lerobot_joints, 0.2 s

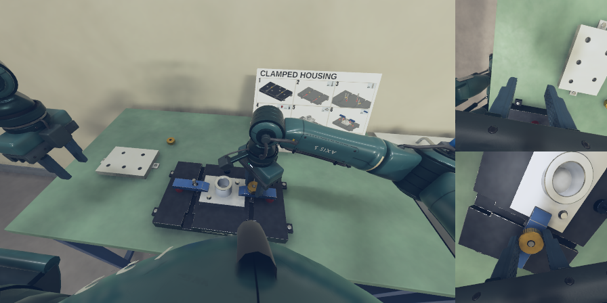R joints 71 22 -78 110 -104 100 136, 375 -33 87, -1 1 -100, 77 63 0, 34. L joints 100 92 -89 123 96 -100 121, 319 401 184, -1 0 -100, 100 -2 -1, 42. Torso joints 423. Base. Head 7 46. Camera 110 9 492, 69 8 -72, 12 -99 0
{"right_j1.pos": 71.2, "right_j2.pos": 22.1, "right_j3.pos": -78.0, "right_j4.pos": 110.2, "right_j5.pos": -104.5, "right_j6.pos": 99.8, "right_j7.pos": 135.6, "right_grip.pos": 31, "left_j1.pos": 100.0, "left_j2.pos": 92.0, "left_j3.pos": -88.8, "left_j4.pos": 123.4, "left_j5.pos": 96.0, "left_j6.pos": -100.0, "left_j7.pos": 120.8, "left_grip.pos": 38, "t1.pos": 422.9, "forward.pos": 0.0, "left.pos": 0.0, "turn_left.pos": 0.0, "pan.pos": 6.7, "tilt.pos": 45.8}

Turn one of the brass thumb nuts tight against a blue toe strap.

{"right_j1.pos": 71.1, "right_j2.pos": 22.5, "right_j3.pos": -77.7, "right_j4.pos": 110.4, "right_j5.pos": -104.3, "right_j6.pos": 99.4, "right_j7.pos": 135.6, "right_grip.pos": 27, "left_j1.pos": 99.9, "left_j2.pos": 92.0, "left_j3.pos": -88.8, "left_j4.pos": 123.5, "left_j5.pos": 96.0, "left_j6.pos": -100.0, "left_j7.pos": 120.8, "left_grip.pos": 38, "t1.pos": 423.0, "forward.pos": -0.1, "left.pos": 0.2, "turn_left.pos": 0.0, "pan.pos": 6.9, "tilt.pos": 45.8}
